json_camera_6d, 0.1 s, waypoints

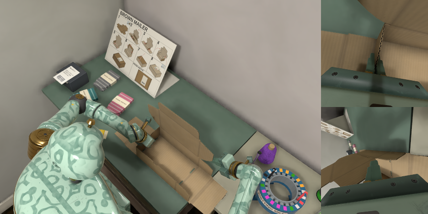R 237 237 1239, -53 -12 84, 44 81 39, 0. L -47 167 1433, 36 24 90, 69 57 -44, 3. Base. Camera 1258, 0 -62 -79
{"right": {"position": [0.237, 0.237, 1.239], "rotation": [0.720, -0.581, 0.379, 0.443, 0.805, 0.394], "gripper": 0.000}, "left": {"position": [-0.047, 0.167, 1.433], "rotation": [0.620, -0.784, -0.038, 0.695, 0.571, -0.438], "gripper": 0.003}, "base": [0.000, 0.000, 0.000]}

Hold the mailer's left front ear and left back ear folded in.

{"right": {"position": [0.258, 0.239, 1.232], "rotation": [0.714, -0.604, 0.354, 0.518, 0.796, 0.314], "gripper": 0.000}, "left": {"position": [-0.047, 0.171, 1.439], "rotation": [0.616, -0.786, -0.056, 0.693, 0.574, -0.436], "gripper": 0.000}, "base": [0.000, 0.000, 0.000]}
